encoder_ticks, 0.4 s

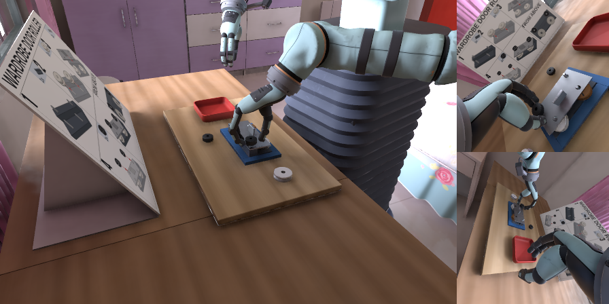R joints 79 64 -98 135 43 -60 92, 375 -112 129, 0 -1 -100, 79 61 0, 33, tips 12 16 104, 20 62 105, 6 62 105. L joints 41 45 -52 105 49 -72 63, 495 137 60, 0 2 -100, -93 37 1, 27, tips 12 -19 104, 19 -58 105, 5 -59 105. Torso joints 253. Base. Camera 838 569 392, -46 -69 -55, -83 56 0
2944,2774,934,3584,2536,1364,3095,33,12,16,104,20,62,105,6,62,105,2518,2555,1457,3241,2611,1224,2761,27,12,-19,104,19,-58,105,5,-59,105,253,0,0,2048

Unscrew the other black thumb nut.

2944,2774,934,3584,2536,1363,3095,33,12,17,104,20,63,105,6,62,105,2650,2617,1358,3055,3209,1428,1788,29,12,-18,104,20,-60,105,5,-60,105,253,0,0,2048
